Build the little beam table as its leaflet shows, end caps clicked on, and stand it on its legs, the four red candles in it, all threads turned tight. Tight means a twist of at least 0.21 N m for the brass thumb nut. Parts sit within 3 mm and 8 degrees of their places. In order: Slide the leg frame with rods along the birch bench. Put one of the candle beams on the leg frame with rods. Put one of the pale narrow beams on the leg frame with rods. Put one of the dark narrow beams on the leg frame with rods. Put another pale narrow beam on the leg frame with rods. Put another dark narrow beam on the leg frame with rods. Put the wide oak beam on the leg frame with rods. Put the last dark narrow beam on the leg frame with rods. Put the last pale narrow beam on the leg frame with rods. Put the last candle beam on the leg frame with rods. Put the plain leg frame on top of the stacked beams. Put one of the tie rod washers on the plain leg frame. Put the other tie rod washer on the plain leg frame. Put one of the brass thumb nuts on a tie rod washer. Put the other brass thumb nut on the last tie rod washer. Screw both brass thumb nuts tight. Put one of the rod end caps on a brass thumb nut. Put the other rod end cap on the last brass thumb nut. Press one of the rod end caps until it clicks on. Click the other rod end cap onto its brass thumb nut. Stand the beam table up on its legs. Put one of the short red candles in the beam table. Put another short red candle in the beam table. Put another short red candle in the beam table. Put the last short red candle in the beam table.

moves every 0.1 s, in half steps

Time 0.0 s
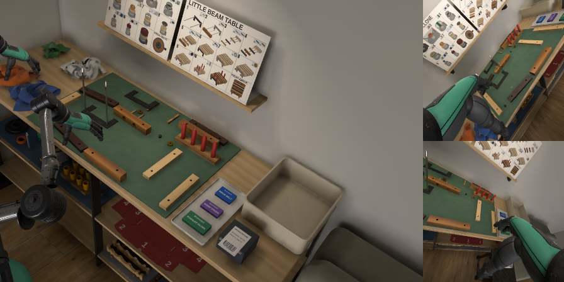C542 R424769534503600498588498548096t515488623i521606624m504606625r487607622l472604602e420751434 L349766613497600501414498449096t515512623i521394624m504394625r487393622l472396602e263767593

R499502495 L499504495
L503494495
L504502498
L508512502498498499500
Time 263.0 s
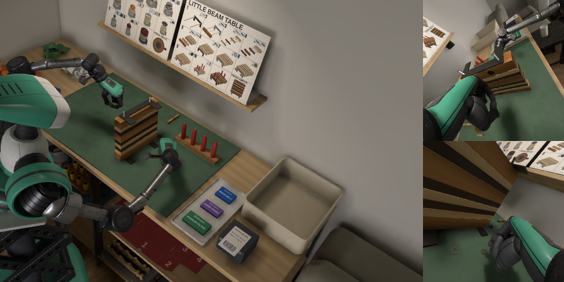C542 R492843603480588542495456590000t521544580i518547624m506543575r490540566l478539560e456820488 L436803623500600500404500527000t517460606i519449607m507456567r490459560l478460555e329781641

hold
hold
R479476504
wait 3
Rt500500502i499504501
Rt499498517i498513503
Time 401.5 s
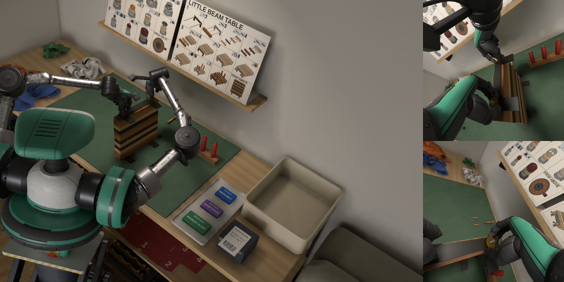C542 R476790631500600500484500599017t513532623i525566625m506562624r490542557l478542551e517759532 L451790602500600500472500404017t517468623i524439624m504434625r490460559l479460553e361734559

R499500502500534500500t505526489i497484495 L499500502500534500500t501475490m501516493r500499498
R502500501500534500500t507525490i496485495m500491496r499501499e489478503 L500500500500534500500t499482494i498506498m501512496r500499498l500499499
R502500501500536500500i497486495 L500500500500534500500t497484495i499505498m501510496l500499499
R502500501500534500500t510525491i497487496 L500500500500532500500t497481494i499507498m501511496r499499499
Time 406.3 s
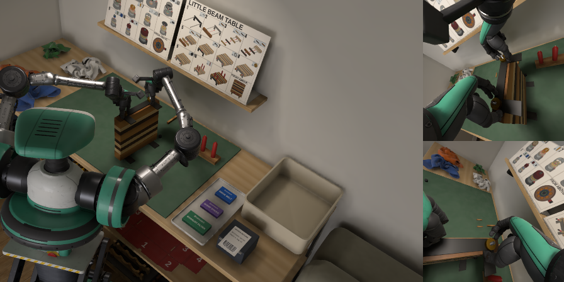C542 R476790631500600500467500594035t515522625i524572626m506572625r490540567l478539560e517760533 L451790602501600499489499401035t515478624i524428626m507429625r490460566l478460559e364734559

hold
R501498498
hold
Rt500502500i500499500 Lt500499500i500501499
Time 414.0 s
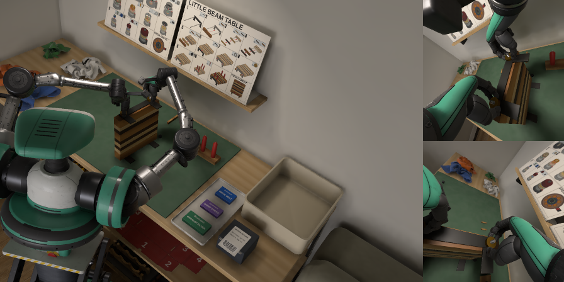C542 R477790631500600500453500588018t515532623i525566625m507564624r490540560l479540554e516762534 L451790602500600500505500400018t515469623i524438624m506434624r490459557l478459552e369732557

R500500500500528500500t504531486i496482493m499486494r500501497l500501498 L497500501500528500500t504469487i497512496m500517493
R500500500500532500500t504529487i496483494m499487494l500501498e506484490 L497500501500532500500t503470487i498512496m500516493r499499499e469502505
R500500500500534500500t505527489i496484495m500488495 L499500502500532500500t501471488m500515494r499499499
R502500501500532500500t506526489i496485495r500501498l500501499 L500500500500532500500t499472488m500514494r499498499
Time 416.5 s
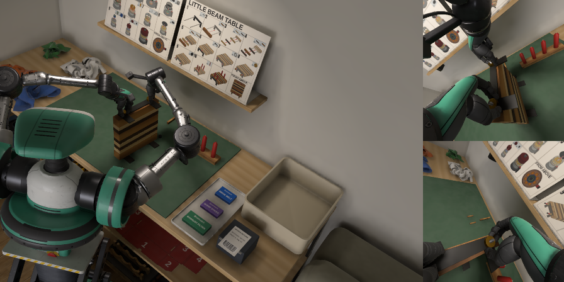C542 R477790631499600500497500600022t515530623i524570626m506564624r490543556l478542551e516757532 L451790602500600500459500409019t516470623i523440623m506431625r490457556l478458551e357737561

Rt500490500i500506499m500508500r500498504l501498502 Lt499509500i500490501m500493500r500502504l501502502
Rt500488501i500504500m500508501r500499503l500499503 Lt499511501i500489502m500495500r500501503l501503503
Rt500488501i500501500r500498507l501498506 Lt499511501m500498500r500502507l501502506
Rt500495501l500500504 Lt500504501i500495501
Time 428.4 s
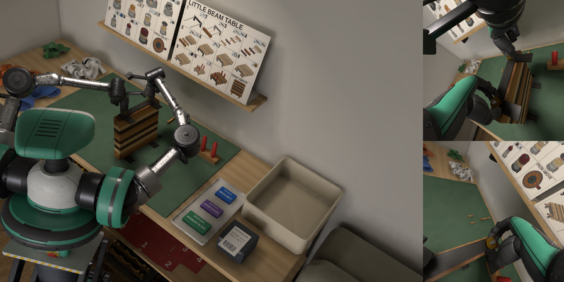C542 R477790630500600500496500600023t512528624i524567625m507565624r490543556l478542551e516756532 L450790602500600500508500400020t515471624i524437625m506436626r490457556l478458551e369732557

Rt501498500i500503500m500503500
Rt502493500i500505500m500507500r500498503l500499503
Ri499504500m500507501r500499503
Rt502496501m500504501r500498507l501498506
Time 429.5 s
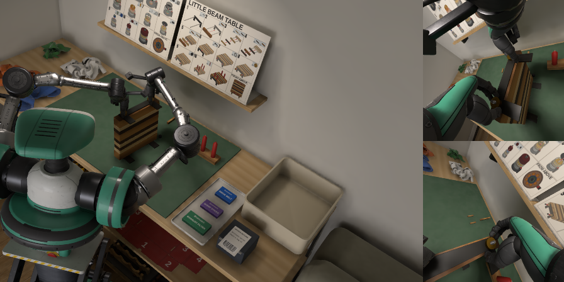C542 R477790630500600500496500600035t515522625i523572625m506572625r490541565l478540559e516756532 L450790602500600500508500400020t515471624i524437625m506437625r490457556l478458551e369732557

Rt500506500i500492500m500492500
Ri500490500m500493500 Lt503479493i497512496
Rt500505500i500495500m500495500
Rt500505500i500500499m500496500
Rt501508498i500495499m500497499l500500499
Rt502522492i498487496m499490495r500500497l500500498
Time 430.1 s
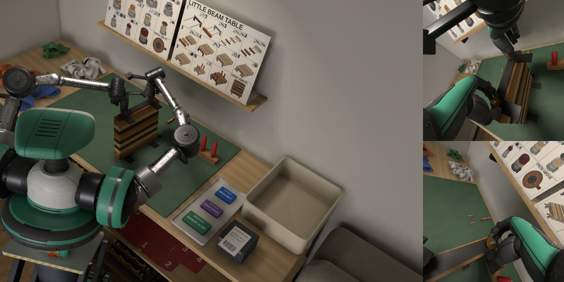C542 R477790630500600500496500600022t515528625i524566626m506564626r490540566l479539560e516756532 L450790602500600500508500400020t515471624i523437625m506437625r490457556l478458551e369732557

Rt503525491i498485496m499488495l501500497
Rt503522492m499490496r500500497
Rr500500497l501501497
Rt503521493r500500497
Rt503520494m500492497l501500498
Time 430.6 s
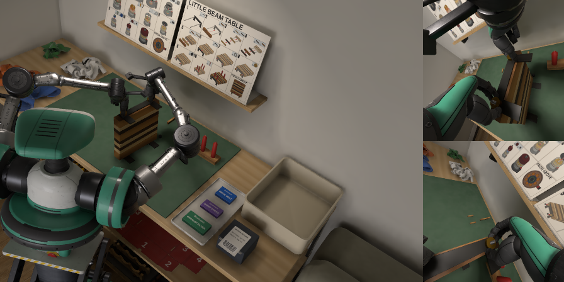C542 R477790630500600501496499600019t514530624i524565626m505562624r490540561l479539556e516756532 L450790602500600500508500400020t515471624i523437625m506437625r490457556l478458551e369732557

Rt503519494i498487496m500493497r500500497l500500498
Rt503518494l500500498
Ri498488497m501494498r500501497l500500498
Rt503517495l500501498
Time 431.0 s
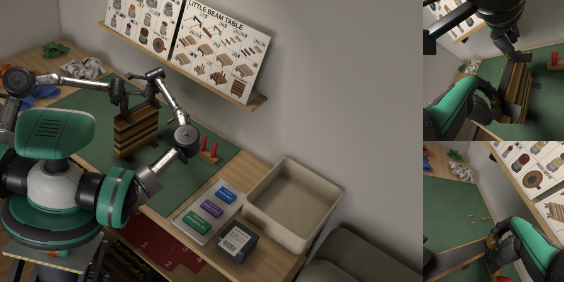C542 R477790630500600501496499600019t514529624i524565626m506562625r490540558l479539553e516756532 L450790602500600500508500400020t515471624i523437625m506437625r490457556l478458551e369732557

R498500499r500501498
hold
R498500499497500501500t502516496i498489497m499494498r500501499l500501499
Rt503517495i498488496m499494497
Rt503519494m500493497r499501499l500501499
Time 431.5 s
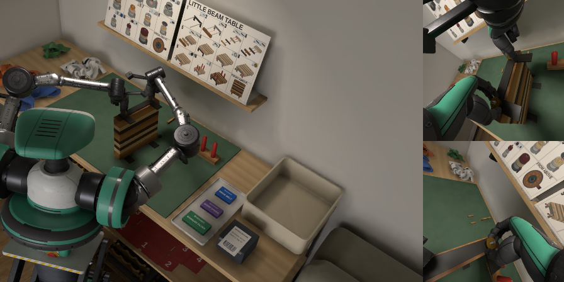C542 R477790630500600500496500600020t514529624i524565626m506562625r490542557l478541551e516756532 L450790602500600500508500400020t515471624i523437625m506437625r490457556l478458551e369732557

R499502497t503521493i498487495m500492496r499501499
Ri498487496m500493497 L500498500500508500500
Rm500492497r500501500 L500498500500520500500
Rt504522492i498485495 L499498502500530500500
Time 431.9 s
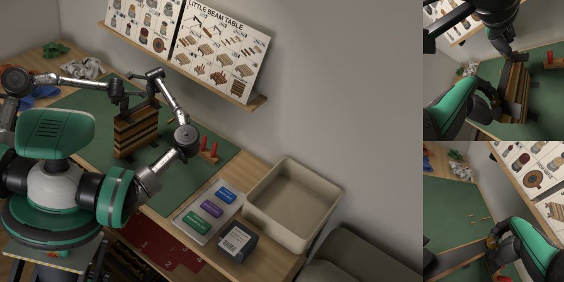C542 R477790630500600500496500600019t514529624i524565626m506562625r490543556l478542551e516756532 L450790602500600500500500400020t517471624i523437625m506437625r490457556l478458551e367732557

Rt504523492m500491496r500501500 L499498502500536500500t501478493m499510496
L500500500500536500500e468504507
R498500499500500500500 L500498500501534498500
L500498500501524498500
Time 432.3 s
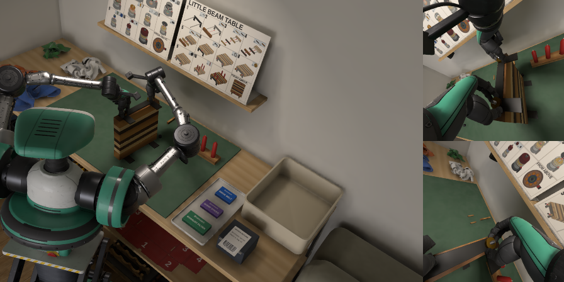C542 R477790630500600500496500600019t514530624i524564625m506562625r490543556l478542551e516756532 L450790603500600500476500403019t518472624i523436625m505438625r490457556l478458551e361733559

L500500500500512500500
L500498500500504500500t497477492i499512496m501507497
Rt504522493m500492497
hold
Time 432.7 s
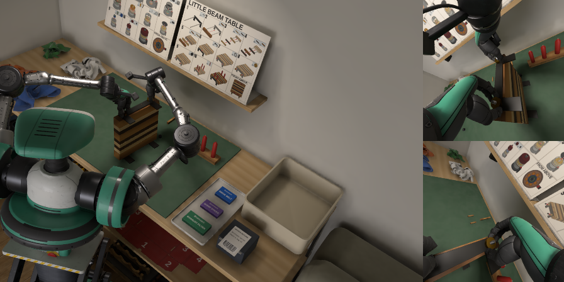C542 R477790630500600500496500600019t515529624i524564625m506562625r490543556l478542551e516756532 L450790602500600500473500404020t517472624i524437625m506438625r490457556l478458551e360734559

hold
L500500500500510500500
Rt504521493i497486496 L500500500500520500500
L500498500500526500500
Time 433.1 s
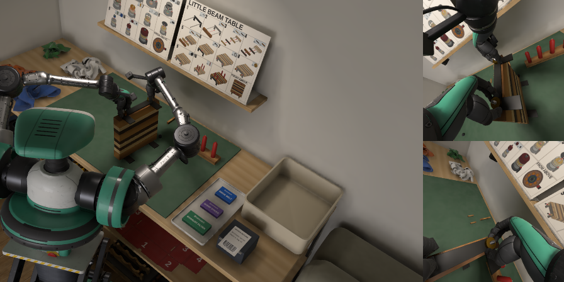C542 R477790630500600500496500600019t515529624i524565626m506562625r490543556l478542551e516756532 L450790602500600500466500406020t517472624i524437625m506438625r490457556l478458551e358735560

L500498500500524500500t497478492
L502498501500516500500
Rt504520494m500493497
hold
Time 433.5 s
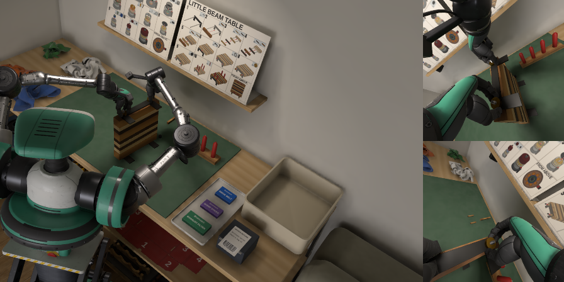C542 R477790630500600500496500600019t515529624i523565626m506562625r490543556l478542551e516756532 L450790603500600500457500410020t516472624i524437625m506438625r490457556l478458551e356737561

Rt504519494i498487496
hold
Lt499488497i499506499m500504499
Lt501500500i500499500m500501500
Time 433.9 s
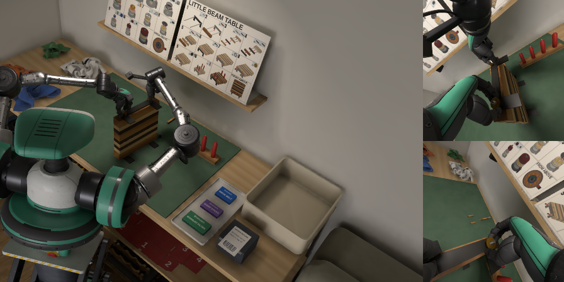C542 R477790630500600500496500600019t515529624i523565626m507562625r490543556l478542551e516756532 L450790603500600500457500410021t515472624i524437625m506437626r490457556l478458551e356737561

Lt501501500m500499500
Lt500501500i500498500m500498500
Lt500501500i500498500m500497500
Lt500502500i500497500m500497500
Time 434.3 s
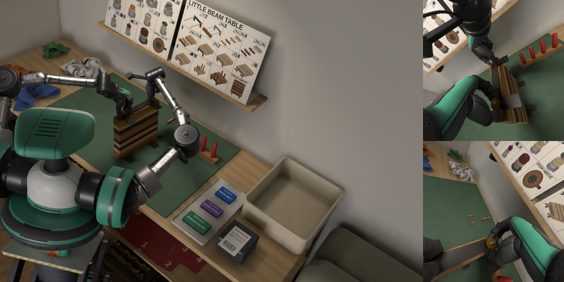C542 R477790630500600500496500600019t515529624i523565626m507562625r490543556l478542551e516756532 L450790603500600500457500410026t516475624i524435625m506435626r490457556l478458551e356737561

L498500499t500505500i500494500m500493500r500502504l500501503
Lt499505500i500494500r500501504
Lt499502500r500502507l501502506
Lr500500504l501501503
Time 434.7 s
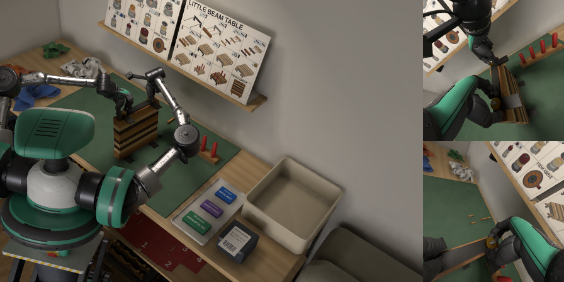C542 R477790630500600500496500600019t515529624i523565626m507562625r490543556l478542551e516756532 L450790603500600500457500410036t515479624i524428625m506428626r490459561l478460555e356737561

Lr500500504l500500503
Lt500499500r500500502l500500502
Lr500500502
Lr500500502
Ll501500501
Rt502515496i499490497m499495498 Lr500501501
Rt501505499i500497499m500498499
Rt500499500i500501500m500501500 Lr500501501l500501501
Rt500499500m501502500
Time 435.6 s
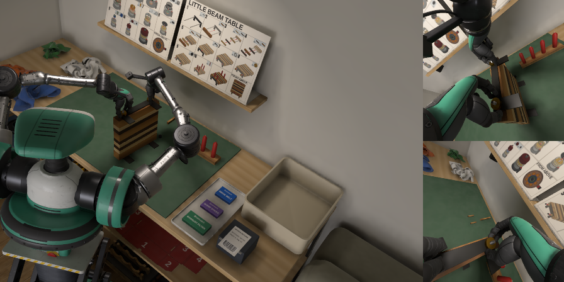C542 R476790630500600500496500600023t515527625i524566626m506564625r490543556l478542551e516756532 L450790603500600500457500410035t515478624i524428625m506428626r490460566l478461559e356737561

Rt500498500i499502500m500502500
Rt500498500i499502500m500502500
Rt500494500i500506500m500506500r500499501l500499501
Rt500493500m500507500r500500503
Rt501493500r500499504l501498505
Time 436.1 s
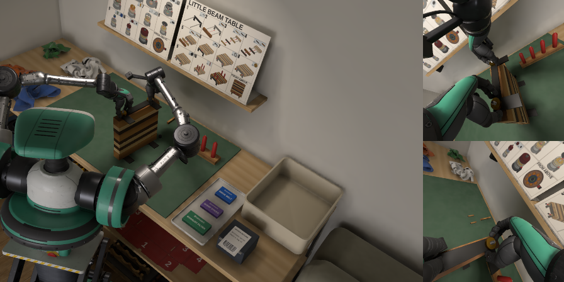C542 R476790630500600500496500600035t515522624i524572626m507570625r490543558l478541552e516756532 L450790603500600500457500410035t515478624i524428625m506428626r490460566l478461560e356737561

Rr500499503l501499504
Rt501500500r500498506
Rt500502500i500499499l500501503
Rr500499505l500500503
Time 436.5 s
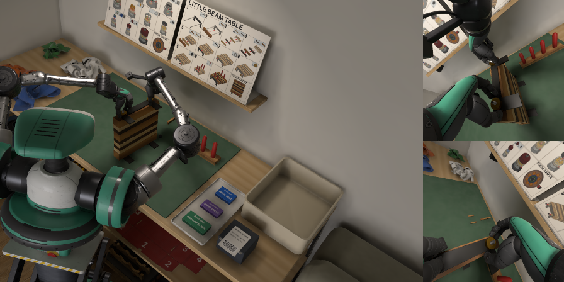C542 R476790630500600500496500600036t516520624i524572625m507572625r490541564l478540556e516756532 L450790603500600500457500410035t515478624i524428625m506428626r490460566l478461560e356737561

Rr500500502
Rr500500502
Rr500500501l501500501
R500500500500484500500t500503499m500499500
R497500501500454500500t500507499i500498500m500497500r500500498l501500500 L498502499
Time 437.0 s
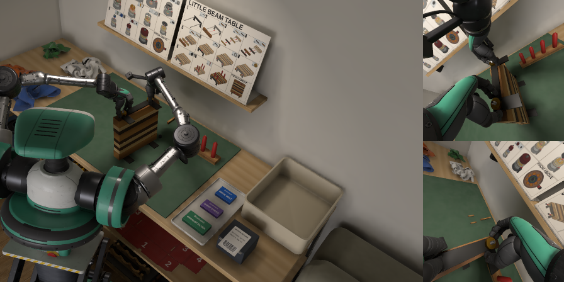C542 R476790630500600500493500600035t515522624i524571625m507572625r490540566l479540559e516756532 L450790603500600500457500410035t515478624i524428625m506428626r490460566l478461560e356737561

R499502502500430500500t500502500i500501500m500499500r500499500l500499501
R499500502500420500500t500505500i500498500m500498500r500500499l500499500
R500500500502434501500t499497501i500500501m500501501r500500501l500500501e490516513
R500500500502464501500m500501500 Lm501500500
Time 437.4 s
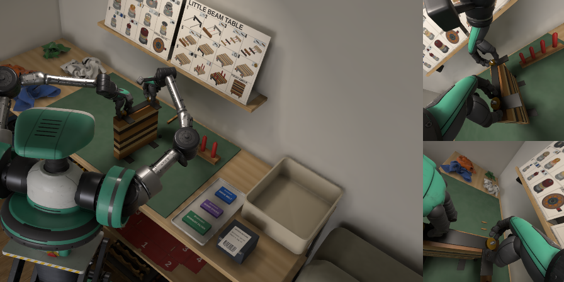C542 R476790631500600500448500585029t516526624i524570625m507570625r490540566l479539559e516762534 L450790603500600500457500410035t515478624i524428625m506428625r490460566l478461560e355737561

Rt499499500i500501500m499500500 Lt500498500i500501500m500501500
R498502499i500498500m500498500 Lt500490498i499505499m500505498r500500498l501500499
Lt501481495i499509498m500509497r500500497l501500497
Lt502477493i499512497m500511496
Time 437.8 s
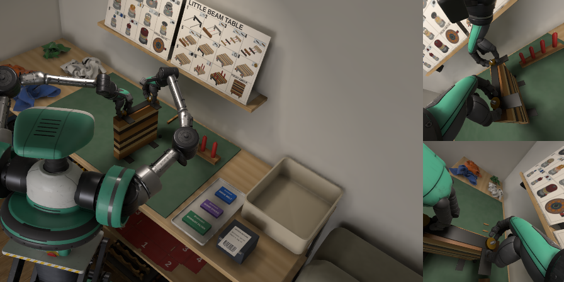C542 R476790630500600500444500583030t515525624i524569626m506569625r490540566l479539560e515761534 L450790602500600500457500410025t515473623i523432625m506433624r490460565l479461558e356736561

Rt500504500i500495500m500495500 Lt502476492i499511497m500510497r500500497l501499497
Ri500494500m500495500 Lt504465484i498516495m499515494r500500497l501499497
Ri500494500m500499500
Rt501506499i500496499m500496498 Lt504464483i498517494m499516493r500500497l500500498
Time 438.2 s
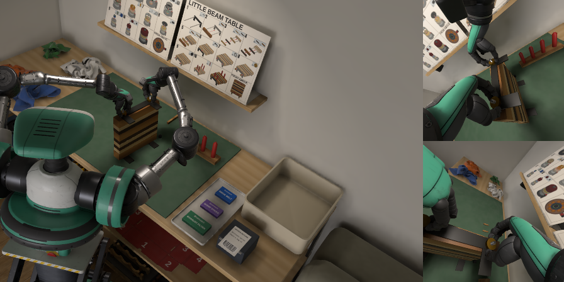C542 R476790631500600500444500583025t515526624i524565626m506567626r490540566l479539560e515761534 L450791602500600500457500410019t516470623i523435624m506436623r490460561l479460555e356736561

Rt502521493i498489496m499488495r500500497l500500498 Lr500499497l500500498
Rt504535486i497482493m499482492l501500497 Li498518494l500500498
Rt505537483i497480492m499483492r500500497 Lr500499497l500499498
Rt505537483i497479492m499483492r500500497l501501497
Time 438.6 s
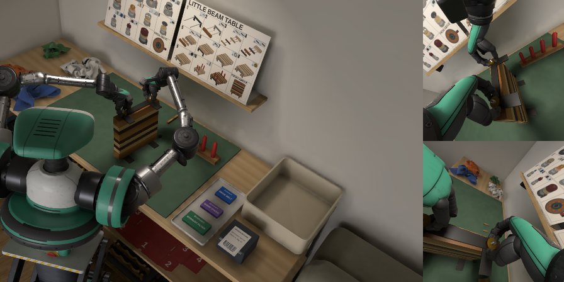C542 R476790630500600500444500583019t514529624i524564625m506564624r490540563l479539557e515761534 L450790602500600500457500410019t516470623i524436624m505437623r490459558l479460552e356736561

Rt505533486i497481493m500485494r500500497
Rt504528489i497483494m500488495l500500498 Li498517494m500515494r500499499l500499499
R500500500500516500500t504523492i498486495m501491497r500500497l500500498 Lt503465484i498516494m500514494
R500502500500546500500l500500498
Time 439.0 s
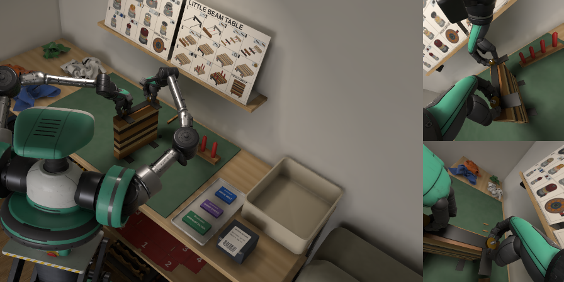C542 R476790631500600500447500585019t514529624i523564625m506563624r490540560l479540554e516761534 L450790602500600500457500410018t516470623i524436624m505437623r490458557l478459551e356736561

R500502500501570498500i498485495r500501497l500501498 Lt503467485m501513494r499499499
R500502500500580500500t505525491m500489495l500501498 Lt503468486i497515495m501513495
R502502501500566500500t506523492i498487496m499488495r500501498 Lr500499499
R503500502500536500500t509523492i498488496r500501498 Lt503469487m500513495
